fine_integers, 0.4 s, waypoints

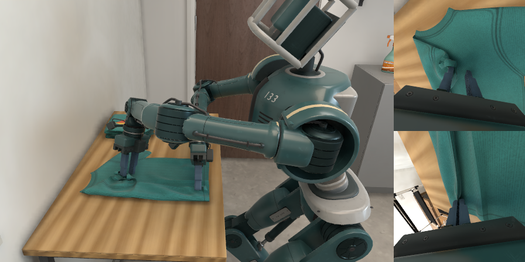R 305 50 784, -1 67 -74, -1 -75 -67, 3. L 535 -17 786, 16 27 -95, -52 -80 -32, 28. Base. Camera 284 824 1373, 3 -89 -46, -100 -4 1
30509,4988,78450,-24113,66,199,277,53523,-1694,78615,-27124,7991,-1130,2815,0,0,0

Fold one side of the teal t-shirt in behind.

30503,4997,78437,-24112,67,200,584,53855,-1969,80939,-29441,7916,-328,2814,1,6,0
